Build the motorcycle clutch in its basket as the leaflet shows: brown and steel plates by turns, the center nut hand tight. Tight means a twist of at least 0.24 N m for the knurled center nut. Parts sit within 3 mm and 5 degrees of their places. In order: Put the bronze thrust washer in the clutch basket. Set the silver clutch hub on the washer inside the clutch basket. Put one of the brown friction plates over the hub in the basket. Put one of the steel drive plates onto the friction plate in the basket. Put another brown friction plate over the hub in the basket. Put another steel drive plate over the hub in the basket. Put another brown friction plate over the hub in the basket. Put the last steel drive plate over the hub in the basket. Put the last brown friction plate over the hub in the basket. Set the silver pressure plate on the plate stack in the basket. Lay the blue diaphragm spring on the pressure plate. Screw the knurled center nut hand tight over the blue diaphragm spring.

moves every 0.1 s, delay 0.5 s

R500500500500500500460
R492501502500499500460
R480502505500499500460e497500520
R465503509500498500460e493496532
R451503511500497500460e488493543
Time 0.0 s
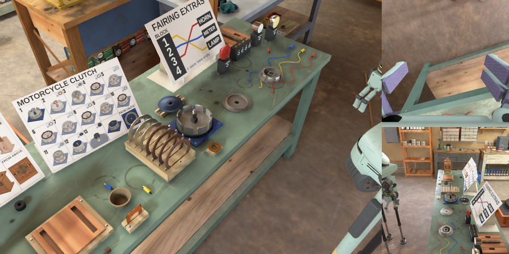C547 R669715480500600500411500453120e724685415

R442504510500496500463e482494553
R439505509500495500500e478497557
R439505506500495501500e474500557
R439505503500496501500e470500554
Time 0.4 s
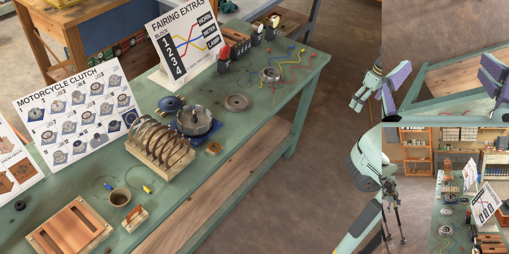C547 R661716482500600500412500452103e722685422

R437505500500496501500
R439505497501496501500
R440505494501496501500e458498543
R439506491500495501500e454503545
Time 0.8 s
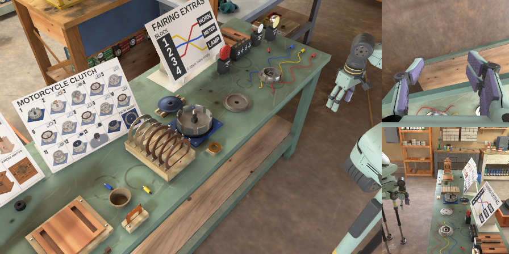C547 R637718485501600500416500446066e713682445

R440506489500495501500e450507543
R439505485500496501500e447501535
R440506483501496501500e443506533
R442506482501496501500e443506527
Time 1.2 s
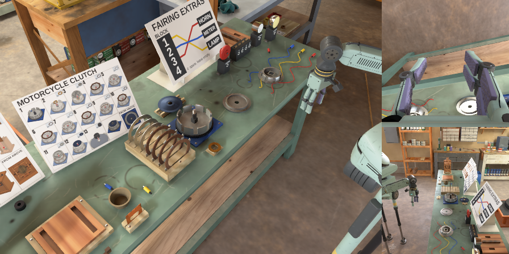C547 R611720484501600500419501442066e696679465

R441506481500496501500e442500519
R443505481500496501500e441503515
R441505480500495501500e437509514
R440507481500495501500
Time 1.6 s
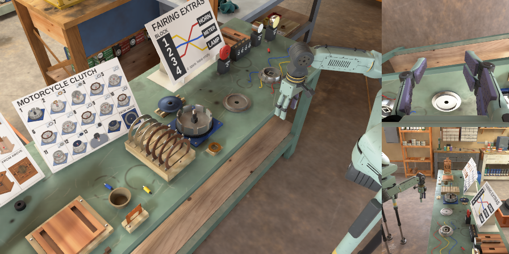C547 R585722478501600500423501437066e673681480

R442506482500496501500
R442505481500496501500
R444506482501496501500e445500490
R447507483501496501500e449500487
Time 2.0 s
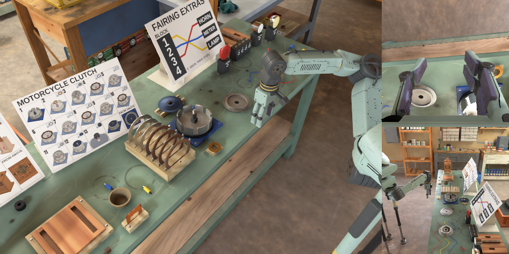C547 R561725470501600500427500432066e647683488

R458509486e461504490
R475514492500498501500e479507496
R489515498
R497510501
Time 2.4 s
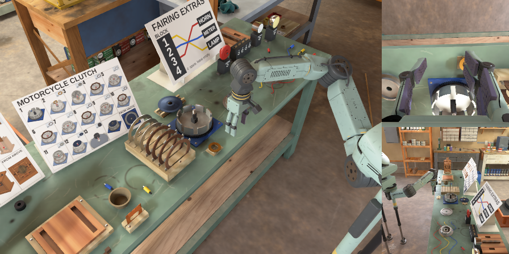C547 R536727462501600500431501427066e621683486

R500504501
hold
hold
R499501501
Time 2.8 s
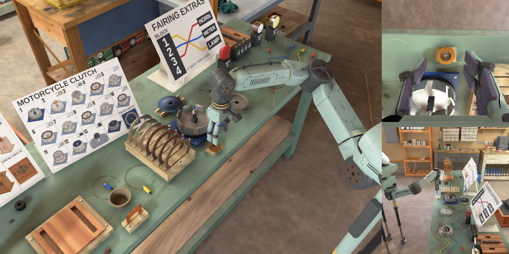C547 R524732457501600500433501425066e609685483

R495506506500500501500
R491512510
R493520508
R497525503
R500527500e501510504
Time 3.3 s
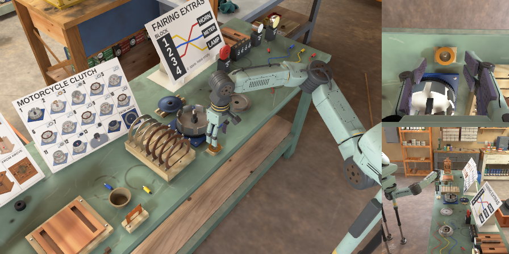C547 R524734457500600500434500425066e609686483

R500527500e501510504
R500522500e501508503
R500514500500500500477
R500508500
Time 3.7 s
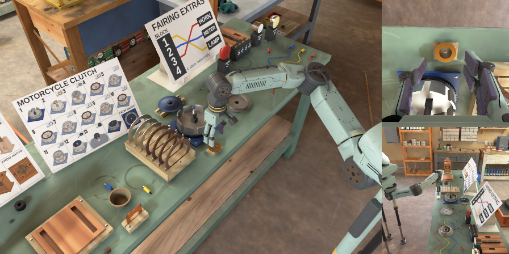C547 R521740460500600500434500425066e608691484

hold
hold
hold
hold
